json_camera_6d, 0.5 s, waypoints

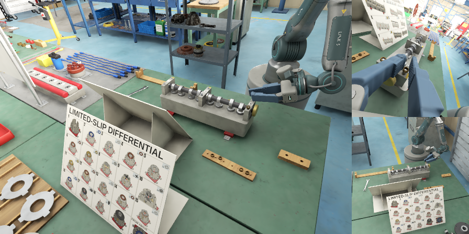R 301 -94 805, -88 9 47, 29 -68 68, 12. Base. Camera 633, -7 -76 -64
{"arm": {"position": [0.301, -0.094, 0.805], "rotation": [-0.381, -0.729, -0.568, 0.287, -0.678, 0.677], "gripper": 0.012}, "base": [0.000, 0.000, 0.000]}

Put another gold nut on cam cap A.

{"arm": {"position": [0.301, -0.088, 0.810], "rotation": [-0.381, -0.729, -0.569, 0.287, -0.678, 0.677], "gripper": 0.010}, "base": [0.000, 0.000, 0.000]}
